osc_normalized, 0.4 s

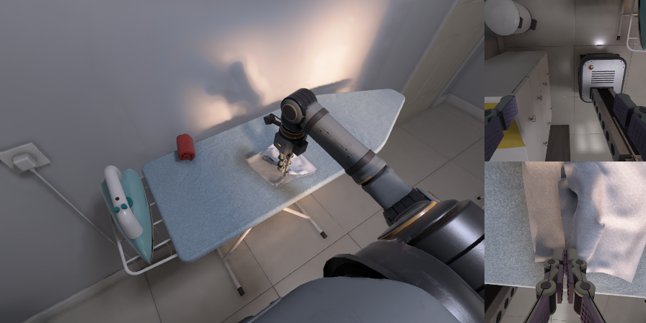R 441 -385 931, 3 1 -100, 9 -100 -1, 1. L 402 337 1197, 0 0 -100, 0 -100 0, 106. Camera 119 -40 1501, 54 -33 -77, -52 -85 0

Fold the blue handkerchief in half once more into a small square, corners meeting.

[0.004, 0.006, -0.008, 0.000, 0.000, 0.000, 1.00, 0.000, 0.000, 0.000, 0.000, 0.000, 0.000, -1.00]
